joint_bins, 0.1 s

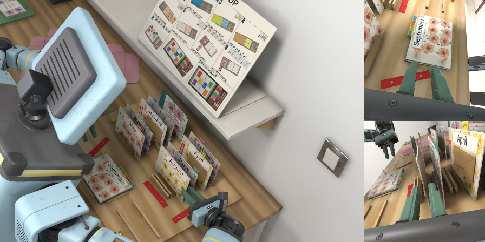R joints 115 63 -108 89 -1 62 -105, 507 -229 72, -2 98 -17, 99 0 -13, 17. L joints 84 66 -58 142 96 -55 157, 342 118 90, 1 -73 -68, -100 -1 -1, 24. Torso joints 339. Base. Camera -156 -919 1380, 45 53 -72, 82 -56 10

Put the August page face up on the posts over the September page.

127 127 130 132 127 123 126 39 128 128 128 128 128 128 128 56 128 128 128 128
